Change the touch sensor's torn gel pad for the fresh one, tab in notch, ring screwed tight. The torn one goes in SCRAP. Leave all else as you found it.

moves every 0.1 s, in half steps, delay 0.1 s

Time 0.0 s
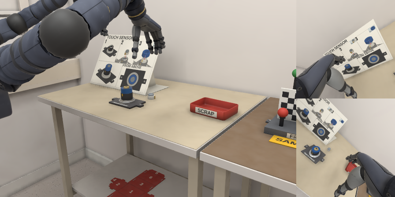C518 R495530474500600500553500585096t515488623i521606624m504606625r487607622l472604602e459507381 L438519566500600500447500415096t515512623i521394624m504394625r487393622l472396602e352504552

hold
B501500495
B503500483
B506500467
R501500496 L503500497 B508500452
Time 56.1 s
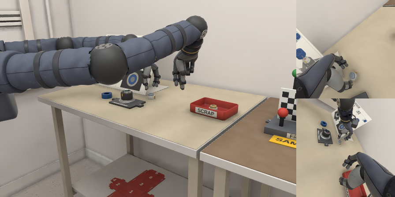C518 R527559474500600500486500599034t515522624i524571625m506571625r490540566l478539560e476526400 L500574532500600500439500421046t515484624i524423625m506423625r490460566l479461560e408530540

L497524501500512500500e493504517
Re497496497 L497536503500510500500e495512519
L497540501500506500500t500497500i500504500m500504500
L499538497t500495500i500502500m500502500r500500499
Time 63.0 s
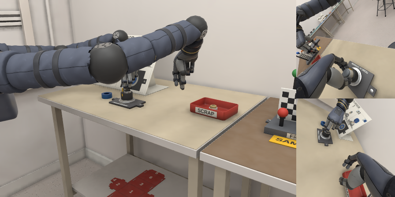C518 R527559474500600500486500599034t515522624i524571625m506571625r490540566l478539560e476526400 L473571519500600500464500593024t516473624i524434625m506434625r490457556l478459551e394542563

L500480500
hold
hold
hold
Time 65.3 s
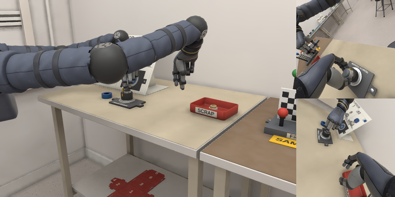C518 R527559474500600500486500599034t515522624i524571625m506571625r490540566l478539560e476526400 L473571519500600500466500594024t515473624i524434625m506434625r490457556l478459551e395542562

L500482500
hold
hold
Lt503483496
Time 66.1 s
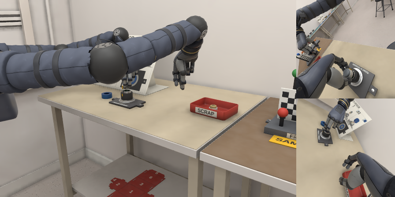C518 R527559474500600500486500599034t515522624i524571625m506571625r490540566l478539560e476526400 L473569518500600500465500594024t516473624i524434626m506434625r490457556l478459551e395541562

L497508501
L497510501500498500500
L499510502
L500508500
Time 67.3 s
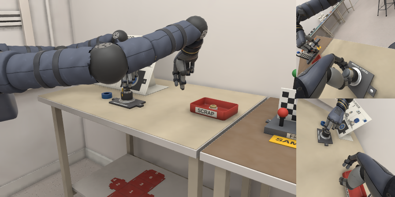C518 R526559474500600500486500599034t515522624i524571625m506571625r490540566l478539560e476526400 L473571519500600500463500593024t516473624i524434626m506434625r490457556l478459551e394542563

hold
L499490502
L499480502
L500484500
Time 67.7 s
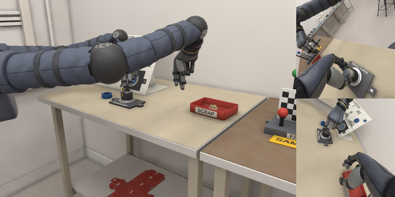C518 R527559474500600500486500599034t515522624i524571625m506571625r490540566l478539560e476526400 L473569519500600500463500593024t516473624i524434626m506434625r490457556l478459551e394541563

hold
hold
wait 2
L500500500
L504504500500502500500
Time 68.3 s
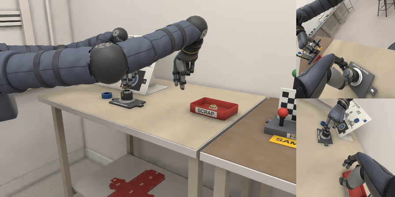C518 R526559474500600500486500599034t515522624i524571625m506571625r490540566l478539560e476526400 L473569519500600500463500593024t516473624i524434626m506434625r490457556l478459551e394541563

L507506498
L505508498500502500500t501483495
L501510498
L498510499
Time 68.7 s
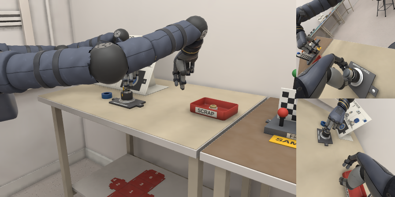C518 R527559474500600500486500599034t515522624i524571625m506571625r490540566l478539560e476526400 L474571518500600500465500594024t516473624i524434626m506434625r490457556l478459551e395542562

L499508502
L499508502
L500508500
L500506500
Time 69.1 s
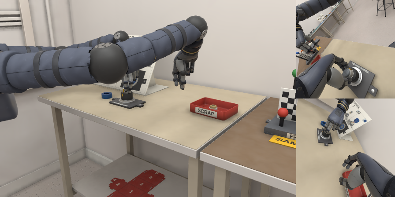C518 R527559474500600500486500599034t515522624i524571625m506571625r490540566l478539560e476526400 L474572518500600500465500594024t516473624i524434626m506434625r490457556l478459551e395543562

L500506500
hold
hold
hold
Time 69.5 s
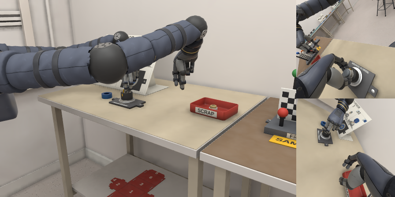C518 R526558474500600500486500599034t515522624i524571625m506571625r490540566l478539560e476526400 L474573518500600500465501594024t516474624i524434626m506435625r490457556l478459551e395543562

L500500500500500500500
hold
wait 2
Lt501487497i499506499m500505499
Lt500496499i500502499m500502499
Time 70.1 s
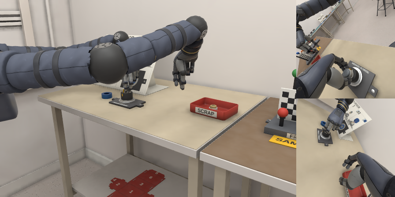C518 R526559474500600500486500599034t515522624i524571625m506571625r490540566l478539560e476526400 L474572518500600500465501594024t516474624i524434626m506435625r490457556l478459551e395543562

Lt500501500i500499500m500499500
Lt500502500i500498500m500498500
Lt500503500i500496500m500496500
Lt500504500i500495500m500495500
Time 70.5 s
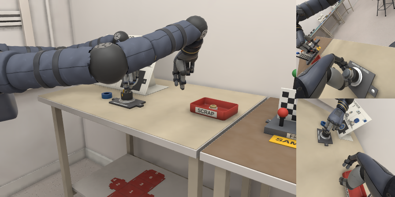C518 R526559474500600500486500599034t515522624i524571625m506571625r490540566l478539560e476526400 L474572518500600500465501594030t516477625i524431626m506433625r490457556l478459551e395543562

Lt500504500i500495500m500493501r500500503l501502503
Li499497500m500496501r500502506l501502505
Lt499501500m500498500r500501503
Lr500502504
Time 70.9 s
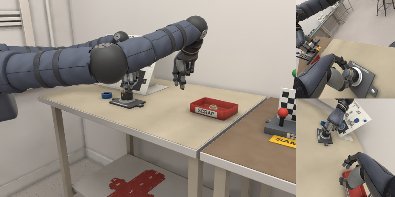C518 R527559474500600500486500599034t515522624i524571625m506571625r490540566l478539560e476526400 L474573518500600500465501594039t516480625i524426626m506427625r490458561l479461555e395543562

Lr500501505l500500502
hold
Lr500500502l500500502
Lr500500501
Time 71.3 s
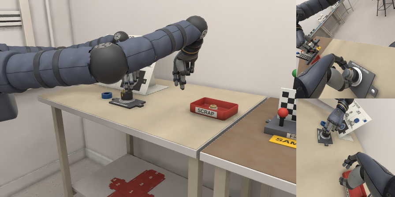C518 R527559474500600500486500599034t515522624i524571625m506571625r490540566l478539560e476526400 L474573518500600500465501594039t515480625i524426626m506426625r490460566l478461558e395543562

Ll500500502
R497498503t500495500i500505500m500506500 L500496500
R481496516500498500500t500486500i500514500m500515500 L499478502l501500501
R462492532500496500500 L494458500
R442488548500490500500t500492500 L474442494
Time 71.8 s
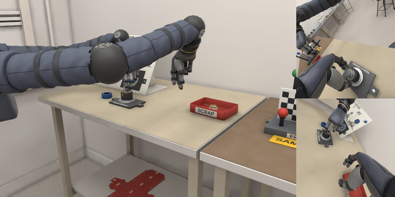C518 R523558478500600500485500599058t515511624i524583626m506583625r490540566l478539560e476526400 L474568518500600500465501594039t515480625i524426626m506426625r490460566l479461560e395541562

R429486560500482500500 L452440490
R422490568500478500500e505492526 L424462485
R418494571500478500500e505492530 L404486482
R418498571500478500500e504492534 L398498480
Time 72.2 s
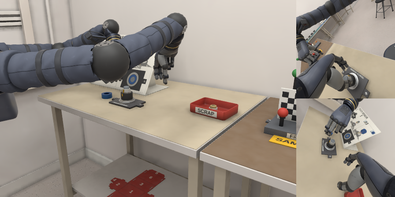C518 R506556492500600499470501596062t515508624i524585625m506586625r490540566l478539560e477524404 L459560515501600500465500594039t515480625i524426626m506426625r490460566l479461560e387540571

R419502569502478501500 L397498477e441512548
R420506567502478501500 L398500475
R419512569500476500500 L398500475
R419516569500476500500 L397500477
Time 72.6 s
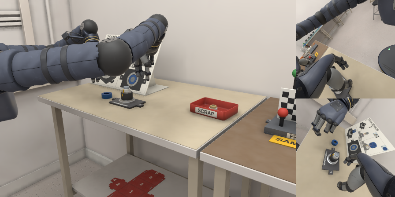C518 R488557507500600500454501589062t515508624i524585625m506586625r490540566l478539560e478524414 L436559510501600500465500594039t515480625i524426626m506426625r490460566l479461560e374543580

R421520570501478503500 L398498480
R422524568501478503500e499506564 L405498480
R423528566500478500500e495506562 L414500479
R423532564501478498500e493510568 L427500482
